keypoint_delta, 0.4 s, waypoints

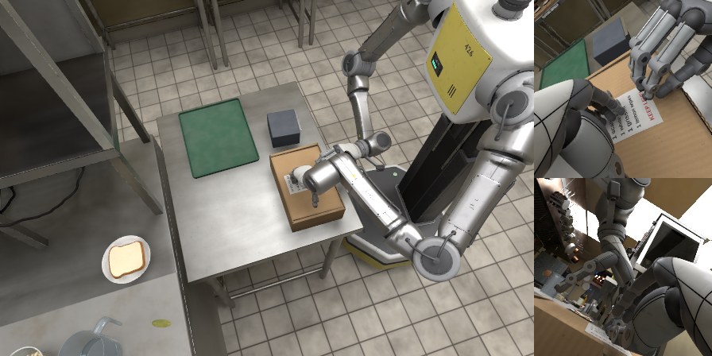R 143 1072 592, -79 47 -39, -44 -88 -16, 12, tips 16 37 134, 24 65 136, 6 65 135, -12 65 131. L 91 1076 525, 6 99 -16, 42 -17 -89, 99, tips 9 6 134, 25 -109 135, 6 -109 135, -11 -109 132. Base. Camera 1190, -4 88 47, 100 5 0

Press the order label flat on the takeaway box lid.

R511498508506510502495489498t499493500i500508500m500507500r500507500 L501506501507494492502502498t500500500i499501501m499499502r500500500 B500500500
